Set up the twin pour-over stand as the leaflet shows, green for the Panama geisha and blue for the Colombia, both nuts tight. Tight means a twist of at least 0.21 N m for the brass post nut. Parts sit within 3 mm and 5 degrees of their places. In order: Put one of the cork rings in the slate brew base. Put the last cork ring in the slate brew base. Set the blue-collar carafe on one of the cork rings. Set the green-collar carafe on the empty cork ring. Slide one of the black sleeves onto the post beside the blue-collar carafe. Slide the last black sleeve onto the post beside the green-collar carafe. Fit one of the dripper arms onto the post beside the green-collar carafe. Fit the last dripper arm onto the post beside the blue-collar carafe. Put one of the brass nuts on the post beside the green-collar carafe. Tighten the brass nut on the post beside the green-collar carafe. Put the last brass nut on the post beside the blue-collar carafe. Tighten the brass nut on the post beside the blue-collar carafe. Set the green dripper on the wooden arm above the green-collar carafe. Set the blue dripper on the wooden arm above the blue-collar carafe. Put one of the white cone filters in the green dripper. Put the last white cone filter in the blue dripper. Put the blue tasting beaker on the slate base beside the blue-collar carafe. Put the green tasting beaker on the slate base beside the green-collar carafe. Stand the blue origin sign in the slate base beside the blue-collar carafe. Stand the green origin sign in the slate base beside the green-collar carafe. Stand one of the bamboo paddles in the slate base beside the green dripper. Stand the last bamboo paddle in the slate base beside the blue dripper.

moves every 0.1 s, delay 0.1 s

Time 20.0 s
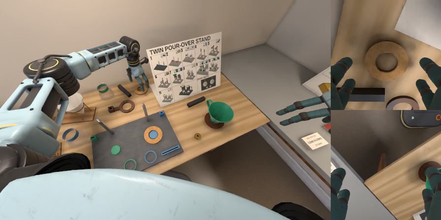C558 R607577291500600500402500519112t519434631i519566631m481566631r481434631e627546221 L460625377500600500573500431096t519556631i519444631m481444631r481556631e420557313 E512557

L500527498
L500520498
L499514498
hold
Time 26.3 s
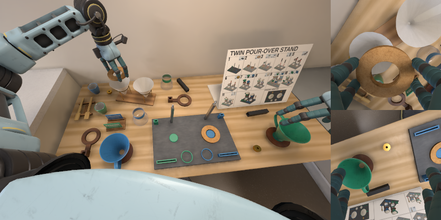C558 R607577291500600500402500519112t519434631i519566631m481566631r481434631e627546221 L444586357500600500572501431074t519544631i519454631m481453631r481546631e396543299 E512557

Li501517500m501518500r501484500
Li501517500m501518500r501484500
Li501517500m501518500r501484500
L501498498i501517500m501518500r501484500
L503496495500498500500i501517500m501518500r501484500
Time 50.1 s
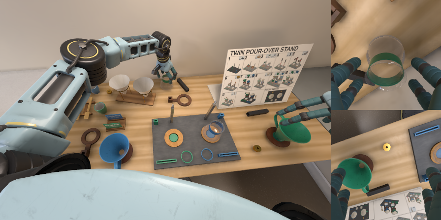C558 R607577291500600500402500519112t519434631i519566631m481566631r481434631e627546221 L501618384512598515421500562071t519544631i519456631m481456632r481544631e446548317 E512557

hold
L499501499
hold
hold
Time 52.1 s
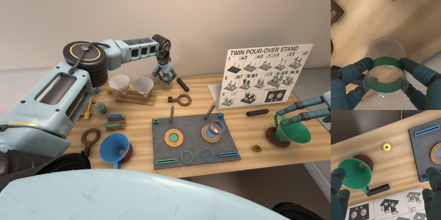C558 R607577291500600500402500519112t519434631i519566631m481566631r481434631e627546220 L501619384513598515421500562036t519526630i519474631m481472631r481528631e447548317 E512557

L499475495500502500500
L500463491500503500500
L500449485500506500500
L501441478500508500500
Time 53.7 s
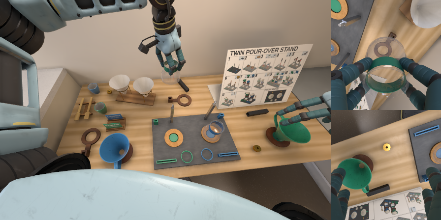C558 R607577291500600500402500519112t519434631i519566631m481566631r481434631e627546221 L505568340516598510450499587036t519526630i519474631m481472631r481528631e423518307 E512557

L504501424499512500500
L504506424499513500500
L504515428498513500500
L504525433498513500500
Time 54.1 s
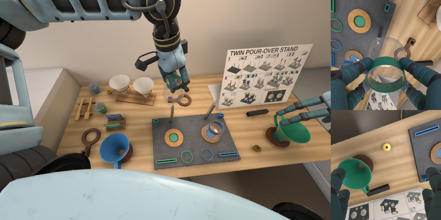C558 R607577291500600500402500519112t519434631i519566631m481566631r481434631e627546221 L507568319517598508460499592036t519526630i519474631m481472631r481528631e421516305 E512557

L503539444499512500500
L502551455499512500500
L501561468499512499500e511516512
L500566479499512499500e512521514
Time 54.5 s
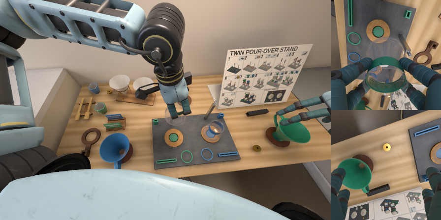C558 R607577291500600500402500519112t519434631i519566631m481566631r481434631e627546221 L508580300518598506474499597036t519526630i519474631m481472631r481528631e424517307 E512557

L499566488499512499500e511523514
L498561494499510499500
L498551496500508499500
L498540498500505499500
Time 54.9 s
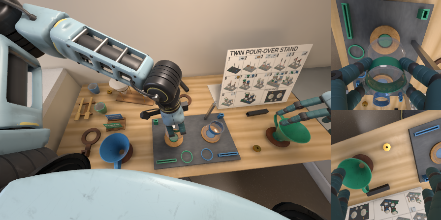C558 R607577291500600500402500519112t519434631i519566631m481566631r481434631e627546221 L509598296519598503484500599036t519526630i519474631m481472631r481528631e426523311 E512557

L499527498
L499516499
L499508499
hold
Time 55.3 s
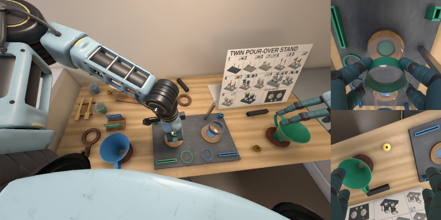C558 R607577291500600500402500519112t519434631i519566631m481566631r481434631e627546221 L509609296520598502489500599036t519526630i519474631m481472631r481528631e428528313 E512557

L499501499
hold
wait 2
L498500499
L498502499500500501500
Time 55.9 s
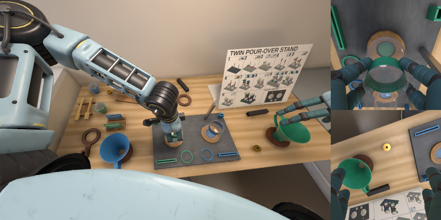C558 R607577291500600500402500519112t519434631i519566631m481566631r481434631e627546221 L509610296520598502489500599036t519526630i519474631m481472631r481528631e429528313 E512557

L498504499
L499505500
L499506500
L499506499
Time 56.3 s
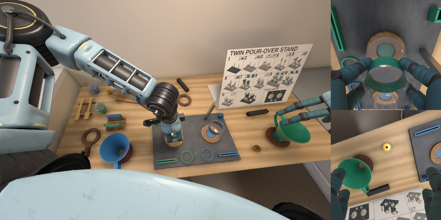C558 R607577291500600500402500519112t519434631i519566631m481566631r481434631e627546221 L509611296519598502489500599036t519526630i519474631m481472631r481528631e429528313 E512557

L499505499
L499504499
hold
hold
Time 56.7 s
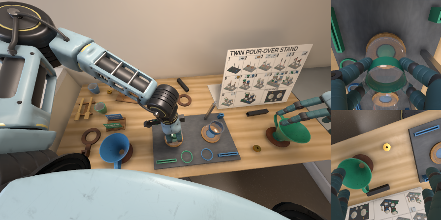C558 R607577291500600500402500519112t519434631i519566631m481566631r481434631e627546221 L509613296519598502489500599036t519526630i519474631m481472631r481528631e430529314 E512557

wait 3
Lt500496500i500506499m500507499r500493499
Lt500501500i500501500m500501500r500501500
Lt500502500i500498500m500498500r500502500
Lt500504500i500496500m500496500r500504500
Lt500511500i500489500m500490500r500510500
Lt500520500i500480500m500482500r500518500
Lt499515500i500484500m500487500r500514500
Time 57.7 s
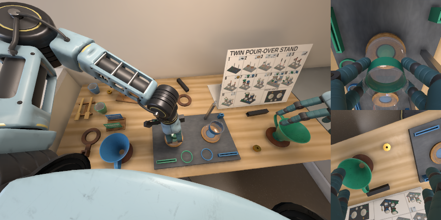C558 R607577291500600500402500519112t519434631i519566631m481566631r481434631e627546221 L509613296519598502489500599045t519531631i519470631m481467631r481532631e430530314 E512557

Lt499508500i500491500r500508500
hold
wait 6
L499499499
L499494499
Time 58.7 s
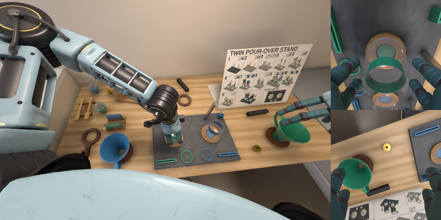C558 R607577291500600500402500519112t519434631i519566631m481566631r481434631e627546221 L509613296519598502489500599074t518545631i519455631m481455631r481545631e430530314 E512557

L499487499
L499478499
L498470499
L499468499
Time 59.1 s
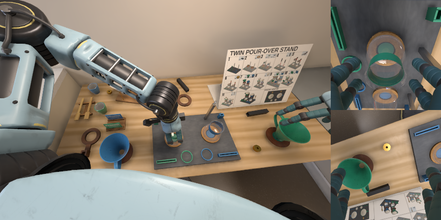C558 R607577291500600500402500519112t519434631i519566631m481566631r481434631e627546221 L509607296519598502489500599074t518545631i519455631m481455631r481545631e428527313 E512557

L499472499e493486494
L499480499
hold
hold
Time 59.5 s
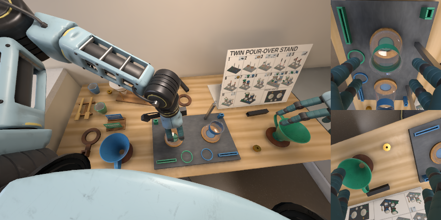C558 R607577291500600500402500519112t519434631i519566631m481566631r481434631e627546221 L508601296519598502489500599074t518545631i519455631m481455631r481545631e427524311 E512557

hold
hold
L499494500
L498488500
L494475501500500501500
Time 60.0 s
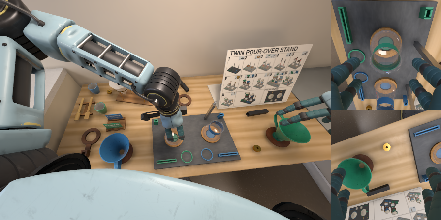C558 R607577291500600500402500519112t519434631i519566631m481566631r481434631e627546221 L508599296519598502489500599074t518545631i519455631m481455631r481545631e426523311 E512557

L489463503500500502500
L478454507500500503500
L467450511500500503500
L453456516499501504500
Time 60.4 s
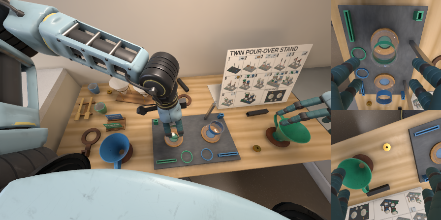C558 R607577291500600500402500519112t519434631i519566631m481566631r481434631e627546221 L506590297518598502489500599074t518545631i519455631m481455631r481545631e422521308 E512557

L441466520499501504500
L432479524499500505500
L428488526500500505500e442521465
L425495526500500506500e447525463
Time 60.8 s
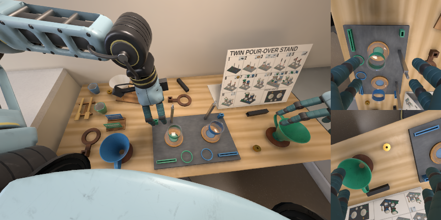C558 R607577291500600500402500519112t519434631i519566631m481566631r481434631e627546221 L490578303515599501489500599074t518545631i519455631m481455631r481545631e406522301 E512557

L425498526500500506500e451528461
L424499526499500506500e457530461
L424500527499500505500e464530461
L424501527499500506500
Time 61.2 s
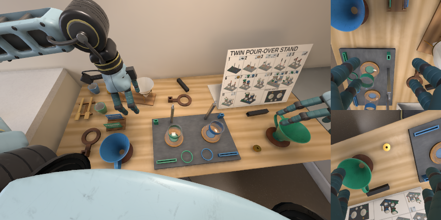C558 R608577291500600500402500519112t519434631i519566631m481566631r481434631e627546221 L465577312510600501489500599074t518545631i519455631m481455631r481545631e386533285 E512557

L424501526500500506500
L425501526500500506500
L428501525500500506500
L434501522
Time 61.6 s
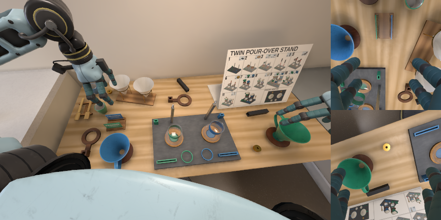C558 R608577291500600500402500519112t519434631i519566631m481566631r481434631e627546221 L445577320506600500489500599074t518545631i519455631m481455631r481545631e381540277 E512557

L444500519500499505500
L458500514
L472500509
L484500504
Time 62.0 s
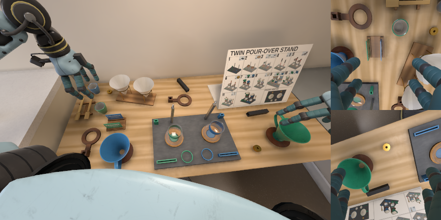C558 R608577291500600500402500519112t519434631i519566631m481566631r481434631e627546221 L425577327502600500489500599074t518545631i519455631m481455631r481545631e378545270 E512557

hold
hold
hold
L500500499
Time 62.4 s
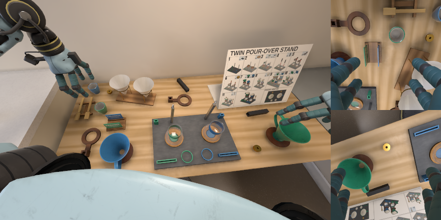C558 R608577291500600500402500519112t519434631i519566631m481566631r481434631e627546221 L422577328501600500489500599074t518545631i519455631m481455631r481545631e377545270 E512557

hold
hold
hold
hold
L501500499
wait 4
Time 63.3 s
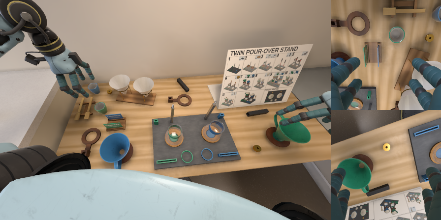C558 R608577291500600500402500519112t519434631i519566631m481566631r481434631e627546221 L423577328501600500489500599074t518545631i519455631m481455631r481545631e378545270 E512557

R500500503500502500500t500512500i500488500m500488500r500512500
R501500510500506500500
R503500523500513500500t500511500i500489500m500489500r500511500
R505502536500520500500t500510499i500490499m500490499r500510499
R506507551500527500500t500511500i500489500m500489500r500511500
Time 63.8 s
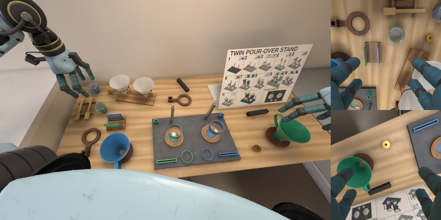C558 R608577295500600500404500527092t519446631i519554632m481554632r481446632e627546224 L423577328501600500489500599074t518545631i519455631m481455631r481545631e378545270 E512557

R507514560501533500500t500511500i500489500m500489500r500511500
R507526562501538499500t500512500i500489500m500489500r500511500
R507537559501540499500t500512500i500489500m500489500r500511500
R506550550501541499500t500511500i500489500m500489500r500511500
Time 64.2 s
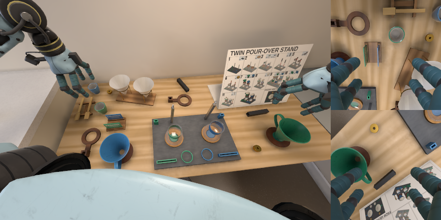C558 R610583315499600499422500562063t519462631i519541631m481541631r481459631e625550243 L423577328501600500489500599074t518545631i519455631m481455631r481545631e377545270 E512557

R505560541501541499500t500512500i500489500m500489500r500511500e490515528
R504566531501541499500t500511500i500488500m500488500r500512500
R503569524502539498500t500505500i500489500m500489500r500511500
R503564517502535499500t500504500i500494500m500494500r500506500
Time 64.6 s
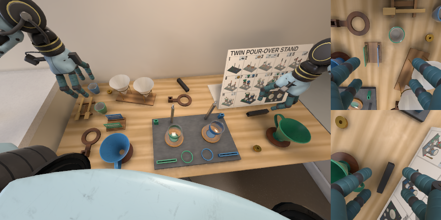C558 R612600326499600498451501587040t519474631i519530632m481530632r481470632e622553251 L423577327501600500489500599074t518545631i519455631m481455631r481545631e377545269 E512557

R502556512502528499500i500498499m500498499r500502499
R502542507501520499500t500506499i500494498m500494498r500506498
R501528503t500501500i500499500m500499500r500501500
R500515501501506500500t500503499i500494499m500494499r500506499
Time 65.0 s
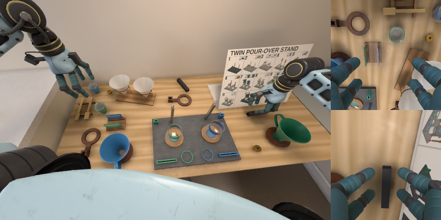C558 R612617330500600499478501598030t519478631i519524631m481524631r481476631e620559254 L423577327501600500489500599074t518545631i519455631m481455631r481545631e377545269 E512557

Rt500498501i500500501m500500501r500500501
R500502499501501500500t500499500
hold
Ri500501500m500501500r500499500
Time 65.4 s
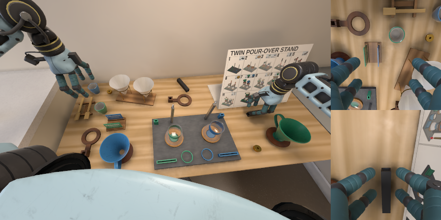C558 R612619331500600500482500598029t519477631i519522631m481522631r481478631e620560254 L423577327501600500489500599074t518545631i519455631m481455631r481545631e377545269 E512557

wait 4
R501500499
hold
hold
hold
R500505499
R499512499
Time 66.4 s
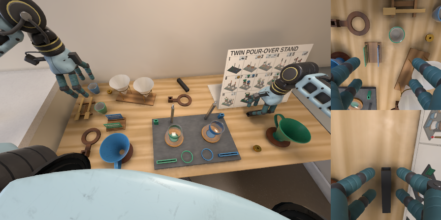C558 R613619331500600500482500598030t519477631i519523631m481523631r481477631e620560254 L423577327501600500489500599074t518545631i519455631m481455631r481545631e377545270 E512557

R499521499
R498528499
R498529499
R499527498
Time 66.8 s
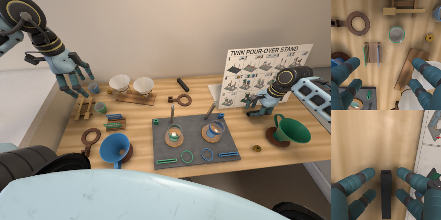C558 R612626331500600500482500598030t519477631i519523631m481523631r481477631e619563255 L423577327501600500489500599074t518545631i519455631m481455631r481545631e378545269 E512557

R500520498
R500514498
hold
hold
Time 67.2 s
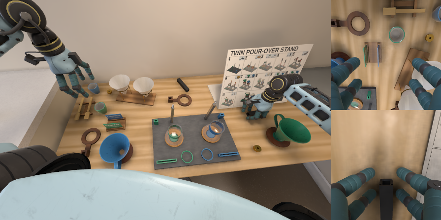C558 R612632330500600500482500598030t519477631i519523631m481523631r481477631e619565255 L423577327501600500489500599074t518545631i519455631m481455631r481545631e377545269 E512557

hold
hold
hold
Rm500498500r500502500
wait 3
Rm500498500r500502500
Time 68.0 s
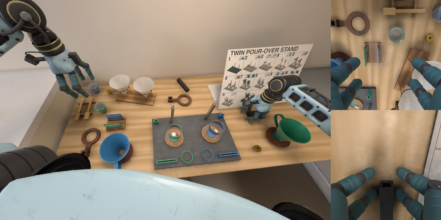C558 R612633330500600500482500598030t519477631i519523631m481520631r481480631e618565255 L423577327501600500489500599074t518545631i519455631m481455631r481545631e378545270 E512557

hold
hold
Rm500498500r500502500
hold
hold
Rm500504500r500496500
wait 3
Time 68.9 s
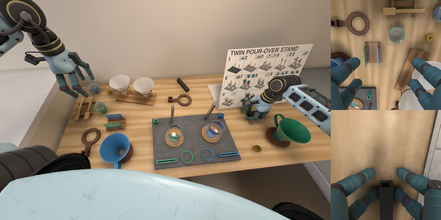C558 R612633330500600500482500598030t519477631i519523631m481522631r481478631e618565255 L423577327501600500489500599074t518545631i519455631m481455631r481545631e378545269 E512557

hold
R500499499
R500495500
R500490500
R499480500
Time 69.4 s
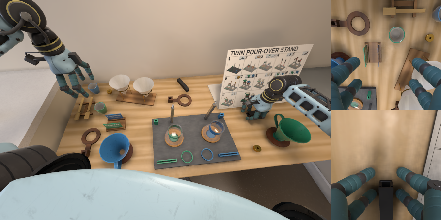C558 R612632331500600500482500598030t519477631i519523631m481523631r481477631e619565255 L423577327501600500489500599074t518545631i519455631m481455631r481545631e377545269 E512557

R499472499
R499468499
R500469499
R500476499
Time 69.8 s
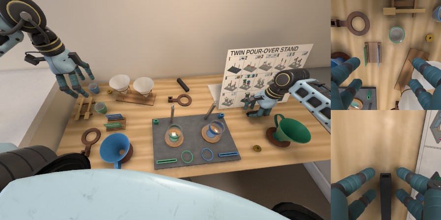C558 R612623331500600500482500598030t519477631i519523631m481523631r481477631e620562254 L423577327501600500489500599074t518545631i519455631m481455631r481545631e378545270 E512557

R500484499
R500491499
hold
hold
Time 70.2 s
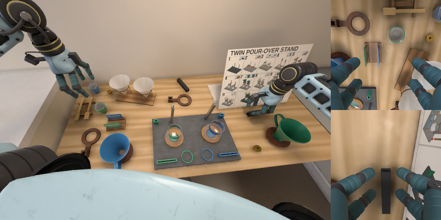C558 R612619331500600500482500598030t519477631i519523631m481523631r481477631e620561254 L423577327501600500489500599074t518545631i519455631m481455631r481545631e378545270 E512557

hold
hold
R500505499e500497500
R500512499e499500501
R500522499
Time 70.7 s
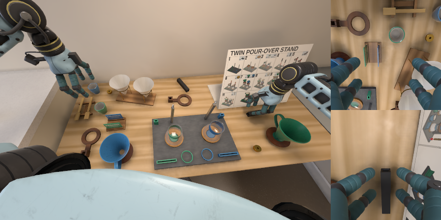C558 R612621331500600500482500598030t519477631i519523631m481523631r481477631e620561254 L423577327501600500489500599074t518545631i519455631m481455631r481545631e378545269 E512557

R500529499
R500530499
R500527498
R500520498501500500500
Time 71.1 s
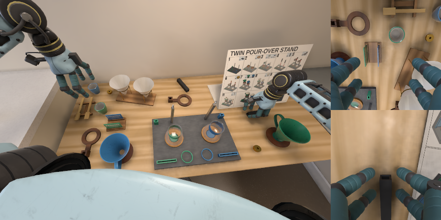C558 R612629331500600500482500598030t519477631i519523631m481523631r481477631e619563255 L423577327501600500489500599074t518545631i519455631m481455631r481545631e377545269 E512557

R500514498
hold
hold
hold
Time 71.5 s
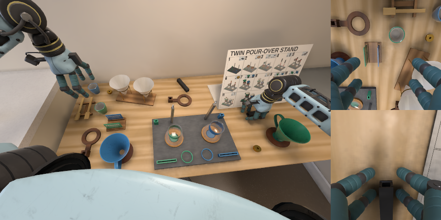C558 R612633330500600500482500598030t519477631i519523631m481523631r481477631e619565255 L423577327501600500489500599074t518545631i519455631m481455631r481545631e377545269 E512557

hold
hold
Rm500498500r500502500
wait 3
Rm500498500r500502500
hold
hold
Rm500498500r500502500
hold
hold
Rm500498500r500502500
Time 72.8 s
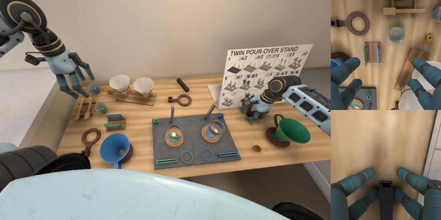C558 R612633330500600500482500598030t519477631i519523631m481518631r481482631e619565255 L423577327501600500489500599074t518545631i519455631m481455631r481545631e377545269 E512557

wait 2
Rr500502500
hold
R500498499
R500492500
R502483500r500502500
R507468501m500498500
R514454501
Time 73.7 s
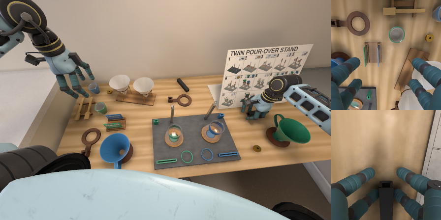C558 R612630331500600500482500598030t519477631i519523631m481518631r481483631e619564254 L423577327501600500489500599074t518545631i519455631m481455631r481545631e377545269 E512557

R522442503500501500500r500502500
R528436504500504500500
R527431505500509500500
R522429504500516500500
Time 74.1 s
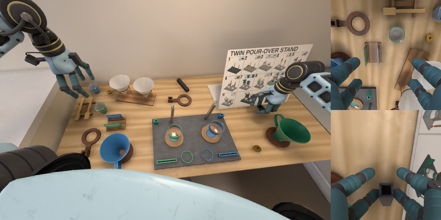C558 R618616332500600501483499598030t519477631i519523631m481518632r481483632e620560254 L423577327501600500489500599074t518545631i519455631m481455631r481545631e377545269 E512557

R509427502499523500500e497475512
R496425500499529500500e496474512
R484425499499532499500e495474513
R476426498500533499500e493473514
